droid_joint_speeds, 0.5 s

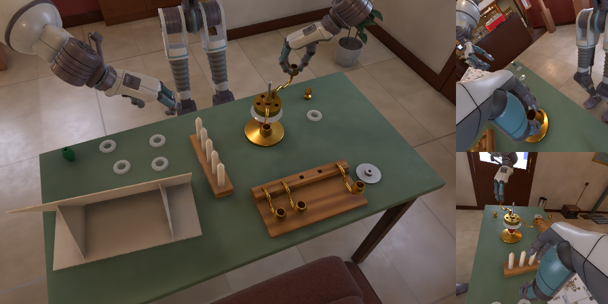R joints 124 66 -136 109 -44 40 136, 535 -264 262, -28 17 -94, 49 87 1, 64, tips 22 16 153, 33 100 155, 9 100 154. L joints 93 69 -103 118 117 -53 -69, 462 216 221, -1 -6 -100, 22 97 -6, 17, tips 22 -37 153, 33 -75 155, 9 -74 154. Torso joints 551. Base. Camera 1267 -291 941, -58 20 -79, 32 95 0

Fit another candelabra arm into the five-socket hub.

[0.00, 0.00, 0.00, 0.00, 0.00, 0.00, 0.00, 0.47, 0.000, 0.000, 0.000, 0.000, 0.000, 0.000, 0.000, 0.000, 0.000, 0.00, -0.01, 0.00, -0.01, -0.02, -0.01, 0.00, 0.98, 0.000, 0.000, 0.000, 0.000, 0.000, 0.000, 0.000, 0.000, 0.000, 0.000, 0.000, 0.000, 0.000]
